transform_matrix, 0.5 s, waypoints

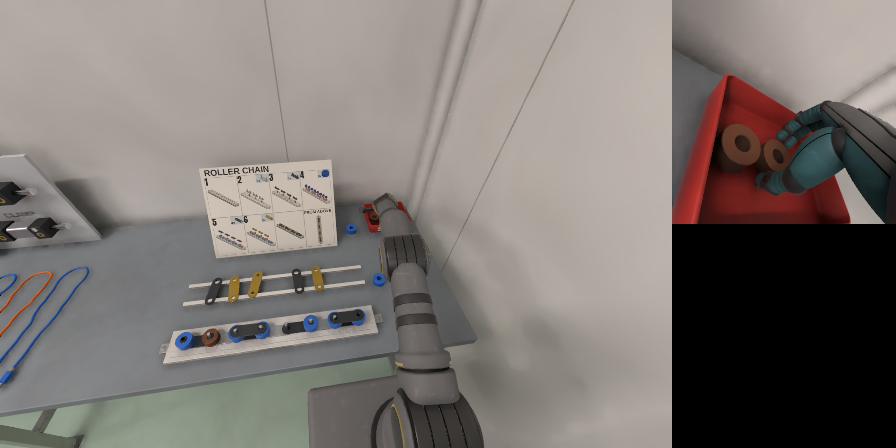R 728 -147 24, 18 -10 -98, 85 -49 20, 42, tips 13 11 105, 18 66 106, 4 66 106. Base. Head -8 43. Camera 22 147 670, 72 -10 -68, -14 -99 0
matrix: 0.498 0.849 0.180 0.728 0.867 -0.488 -0.097 -0.147 0.005 0.204 -0.979 0.024; gripper: 0.042; thumb: 0.013 0.011 0.105; index: 0.018 0.066 0.106; middle: 0.004 0.066 0.106
base: 0.000 0.000 0.000
head: -0.138 0.752

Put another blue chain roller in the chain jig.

matrix: 0.498 0.849 0.179 0.728 0.867 -0.488 -0.097 -0.146 0.005 0.204 -0.979 0.044; gripper: 0.052; thumb: 0.013 0.007 0.105; index: 0.018 0.072 0.106; middle: 0.004 0.072 0.106
